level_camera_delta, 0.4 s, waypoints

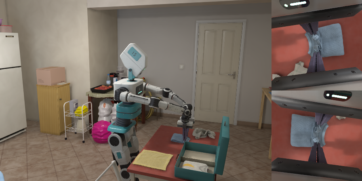R 434 856 1993, 2 100 6, 94 0 -35, 3. L 470 857 2090, -2 100 -7, -94 0 34, 3. Base. Camera 895, 0 21 98, 100 0 0

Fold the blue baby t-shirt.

R503501500500499500519 L502500500500500500519 B500500500
